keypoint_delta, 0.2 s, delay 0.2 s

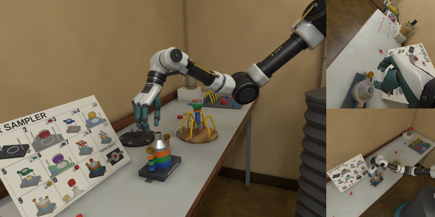R -60 272 757, 0 100 0, -61 0 -79, 36, tips 15 21 124, 24 72 125, 7 72 125, -10 40 66, -21 39 60. Base. Camera 461, -2 28 96, 100 7 0

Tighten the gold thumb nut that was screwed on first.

R495511489485500513512500487t500500499i500501500m500500500r500500499l500500500 B500500500
